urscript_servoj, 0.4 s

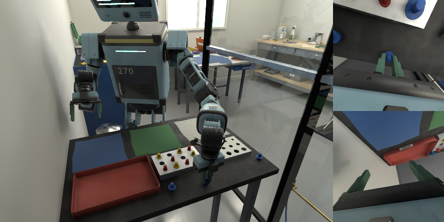R joints 29 13 -22 137 13 -103 14, 432 -141 195, 63 22 -75, -34 94 -1, 110. L joints 65 33 -38 50 49 -89 32, 571 428 29, -1 -1 -100, -51 86 0, 18. Torso joints 489. Base. Camera 1165 374 629, -88 -15 -45, -17 99 -2
servoj([0.5081, 0.2270, -0.3804, 2.3876, 0.2341, -1.7931, 0.2402]) # right
rq_move(0) # right
servoj([1.1387, 0.5790, -0.6569, 0.8654, 0.8557, -1.5488, 0.5665]) # left
rq_move(214) # left
set_torso([0.489])
set_base([0.000, 0.000, 0.0000])

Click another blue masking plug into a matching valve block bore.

servoj([0.5095, 0.2266, -0.3805, 2.3871, 0.2342, -1.7938, 0.2403]) # right
servoj([1.1371, 0.5795, -0.6574, 0.8679, 0.8547, -1.5465, 0.5664]) # left
rq_move(236) # left
